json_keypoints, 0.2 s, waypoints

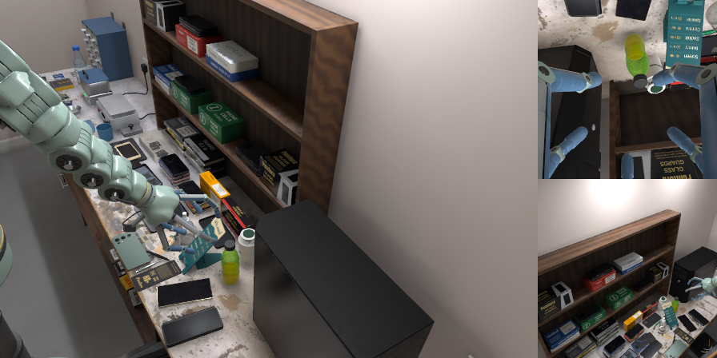R 563 -232 286, 61 -3 -79, 72 45 53, 101, tips 0 -57 192, 54 -18 192, 33 46 191, -33 46 192, -54 -18 192. Camera 245 -970 1059, 46 65 -61, 83 -56 4
{"arm": {"points": [489.5, -228.5, 381.5, 519.2, -259.3, 254.1, 606.1, -204.7, 318.8], "thumb": [0.0, -57.3, 191.7], "index": [54.0, -17.5, 191.7], "middle": [33.4, 46.0, 191.4], "ring": [-33.1, 45.6, 191.7], "little": [-54.0, -17.5, 191.6]}}

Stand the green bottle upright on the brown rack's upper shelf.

{"arm": {"points": [489.6, -240.9, 340.2, 524.2, -253.3, 210.8, 609.8, -212.8, 286.9], "thumb": [0.0, -56.5, 191.6], "index": [54.2, -17.6, 191.8], "middle": [33.0, 46.5, 191.3], "ring": [-33.3, 45.2, 191.7], "little": [-54.1, -17.6, 191.7]}}
